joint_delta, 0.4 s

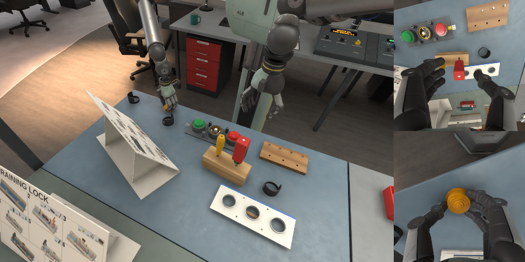R joints 83 43 -123 105 -54 -14 56, 434 -239 22, 0 1 -100, -5 100 1, 43, tips 0 -31 145, 23 20 147, 0 29 147, -23 16 147. L joints 128 53 -123 123 -76 17 69, 446 274 318, 1 0 -100, -5 100 0, 57, tips 0 38 145, 23 -36 147, 0 -36 147, -23 -36 147. Torso joints 834. Base. Camera 965 475 759, -50 -46 -73, -69 72 2

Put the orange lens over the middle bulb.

R534487518546456507560485t500510497i500494498m500496499r500496499 L501501500499499501499499t500499500i500499500m500500500r500499500 T499 B500500500
